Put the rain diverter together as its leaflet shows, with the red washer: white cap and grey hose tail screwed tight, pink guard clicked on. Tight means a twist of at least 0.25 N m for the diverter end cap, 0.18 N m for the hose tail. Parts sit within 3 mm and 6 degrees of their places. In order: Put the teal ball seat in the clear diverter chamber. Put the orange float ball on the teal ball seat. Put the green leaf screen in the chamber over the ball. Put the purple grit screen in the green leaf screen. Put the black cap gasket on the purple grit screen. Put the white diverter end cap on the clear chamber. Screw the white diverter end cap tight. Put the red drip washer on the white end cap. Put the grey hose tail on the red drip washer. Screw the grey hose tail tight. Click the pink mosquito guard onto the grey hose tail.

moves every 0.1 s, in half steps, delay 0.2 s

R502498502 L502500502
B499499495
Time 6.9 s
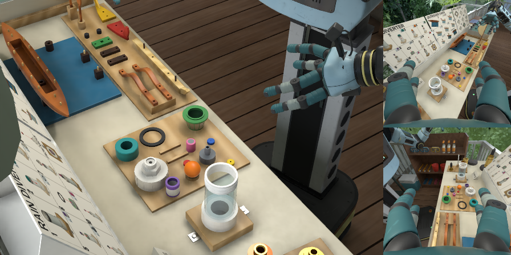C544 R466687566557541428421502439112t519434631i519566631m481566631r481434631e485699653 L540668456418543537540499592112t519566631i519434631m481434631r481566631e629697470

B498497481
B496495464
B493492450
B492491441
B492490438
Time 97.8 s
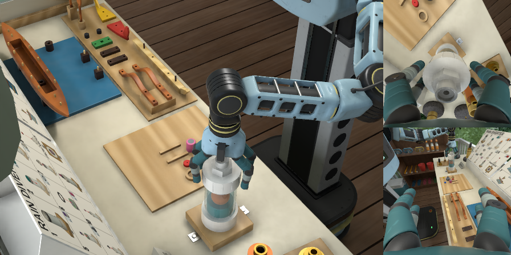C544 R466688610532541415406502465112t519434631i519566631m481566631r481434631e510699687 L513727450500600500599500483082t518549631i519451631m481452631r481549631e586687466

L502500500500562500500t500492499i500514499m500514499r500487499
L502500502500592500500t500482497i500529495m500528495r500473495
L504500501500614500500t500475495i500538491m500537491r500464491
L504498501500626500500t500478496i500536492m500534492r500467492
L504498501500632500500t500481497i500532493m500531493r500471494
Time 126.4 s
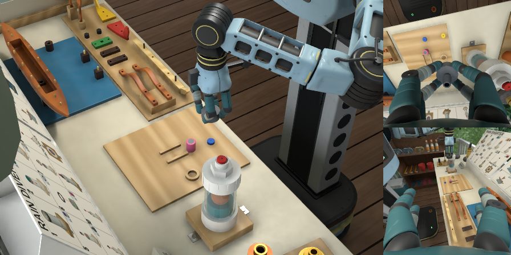C544 R466687610532541415406502466112t519434631i519566631m481566631r481434631e510699687 L508714481500600500542500409015t519515629i519484630m481485630r481516630e580677466

L512458378498428500500
L512462378498430500500
L511470383498432500500
L511486393498438500500
L509510420498454500500
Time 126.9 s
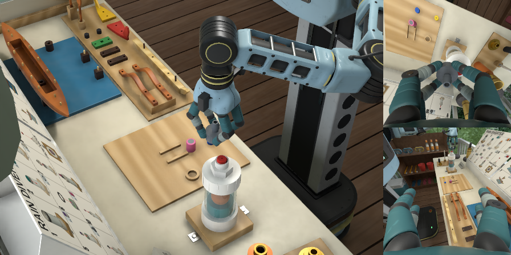C544 R466687610532541415406502466112t519434631i519566631m481566631r481434631e510700687 L509705456500600501581500441015t519515629i519484630m481485630r481516630e582672465

L506530452498472500500
L503530479
hold
L502506498498498500500
hold
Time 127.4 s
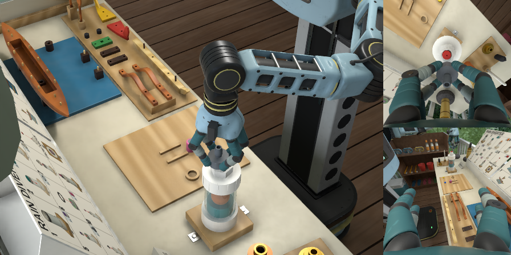C544 R466687610532541415406502466112t519434631i519566631m481566631r481434631e510700687 L510708443500600501593500464015t519515629i519484630m481485630r481516630e581672465

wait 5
L503498503
hold
hold
hold
L508502519
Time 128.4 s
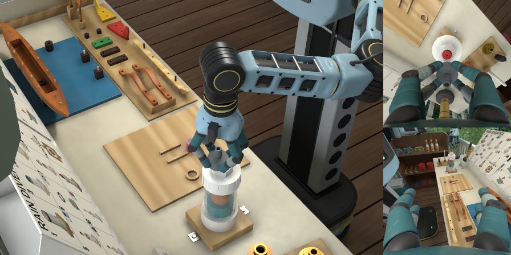C544 R466688610532541415406502465112t519434631i519566631m481566631r481434631e510700687 L510708443500600500594500465015t519515629i519484630m481485630r481516630e581672465

L514506534
L517510539
L516514535
L509514523
L505514511500500498500t499483493i501529484m501528484r501472485
